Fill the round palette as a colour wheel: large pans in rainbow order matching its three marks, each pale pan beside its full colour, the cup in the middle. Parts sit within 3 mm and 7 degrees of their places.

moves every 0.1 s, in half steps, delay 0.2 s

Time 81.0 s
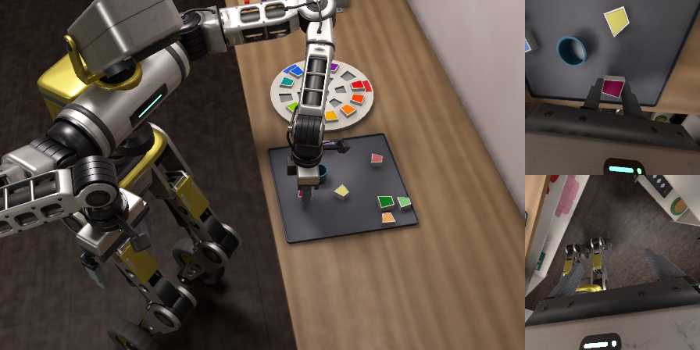C552 R434725381500600500448500414110e365682364 L518783461500600500503500400033e524703529

L522498566500462500500
L528500589500448500500
L533500605500438500500
L538500614500434500500e453510607
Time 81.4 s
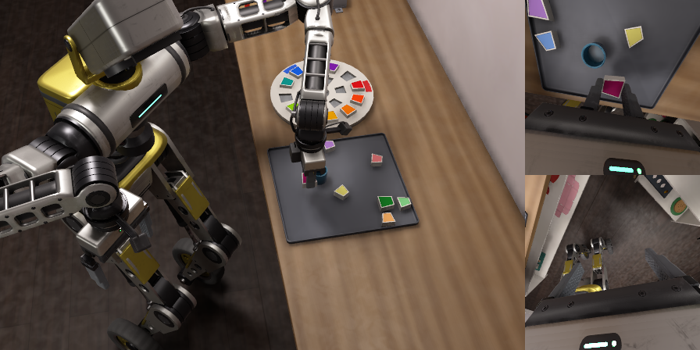C552 R434726381500600500448500414110e365682364 L521780472500600500525500403033e521704544

L538500619501432502500
L537500617501432502500
L538502619502430499500
L538500619502430499500
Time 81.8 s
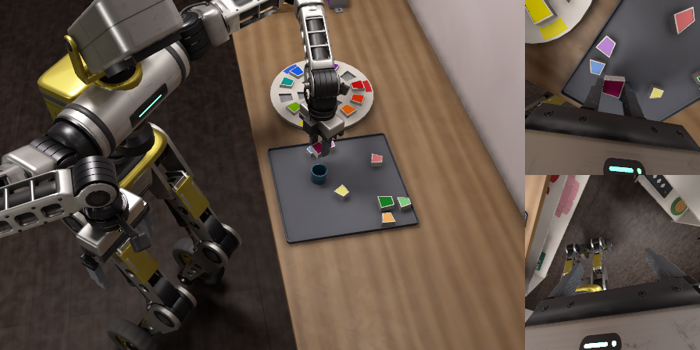C552 R434726381500600500448500414110e365683364 L530780497500600500570500428033e509708567

L538498619502432499500
L538500619502432499500
L540500617500432500500
L540500617501432502500
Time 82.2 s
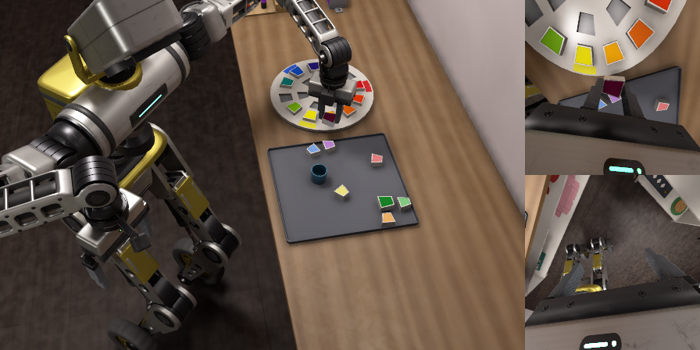C552 R434726381500600500448500414110e365683364 L538780524500600500597500474033e493715582

L538502619501430502500
L539504616502432499500e468518514
L536508608502438499500
L532510593502444499500
